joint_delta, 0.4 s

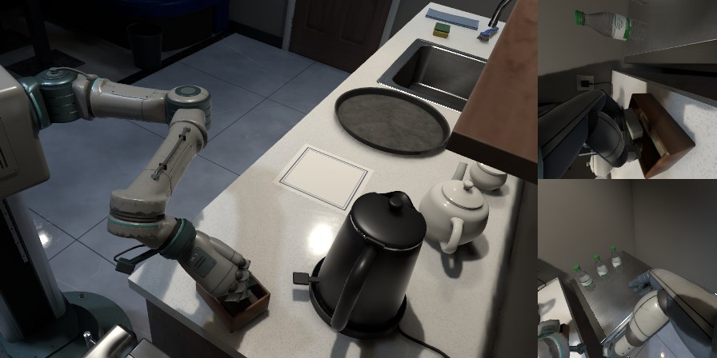R joints 141 47 84 108 64 104 -89, 498 -72 297, 33 58 -75, 70 -68 -21, 93, tips 15 -10 122, 21 103 119, 4 105 123, -13 105 119, -28 101 98. L joints 95 41 92 96 2 117 172, 633 228 58, 3 66 -75, -100 7 1, 19, tips 15 -18 122, 16 -72 123, 7 -33 70, -8 -29 64, -17 -31 57. Torso joints 717. Camera 925 -83 673, -48 58 -65, 71 70 11

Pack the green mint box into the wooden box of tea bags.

R498502500503499498503500 L446501526506460497504485t501487498i501511499m500500500r500500499l501500501 T502
